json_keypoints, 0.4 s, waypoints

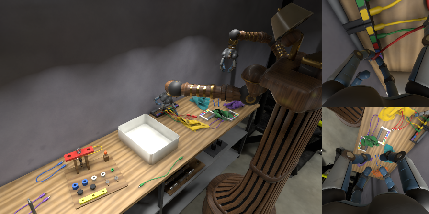R 537 -125 486, 0 0 -100, 98 -20 0, 44, tips 0 -32 178, 31 0 179, 0 31 178, -32 0 179. L 831 299 75, 24 17 -96, -77 -57 -29, 162, tips 0 147 155, 14 0 179, 0 -34 132, -14 0 180. Base. Camera -479 1331 1170, 66 -52 -54, -59 -81 5
{"right": {"points": [536.2, -124.4, 606.2, 505.5, -118.3, 486.1, 567.7, -131.3, 486.3], "thumb": [0.0, -31.7, 178.5], "index": [31.5, -0.1, 178.6], "middle": [0.2, 31.4, 178.5], "ring": [-31.7, -0.1, 178.7]}, "left": {"points": [802.8, 279.0, 190.2, 761.3, 246.9, 49.0, 900.9, 351.3, 101.7], "thumb": [0.0, 147.4, 155.3], "index": [13.8, -0.4, 178.9], "middle": [0.0, -34.3, 132.0], "ring": [-14.4, 0.1, 179.9]}, "base": [0.0, 0.0, 0.000]}

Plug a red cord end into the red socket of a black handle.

{"right": {"points": [536.1, -124.2, 606.3, 505.3, -118.1, 486.2, 567.6, -131.1, 486.4], "thumb": [0.0, -31.8, 178.5], "index": [31.3, -0.1, 178.8], "middle": [0.2, 31.5, 178.5], "ring": [-31.8, 0.0, 178.7]}, "left": {"points": [785.3, 297.2, 189.7, 727.9, 258.8, 55.8, 892.0, 330.5, 88.7], "thumb": [0.0, 148.3, 154.7], "index": [2.5, -0.4, 172.5], "middle": [0.0, -34.6, 132.5], "ring": [-2.8, 0.0, 173.9]}, "base": [0.1, 0.0, 0.000]}
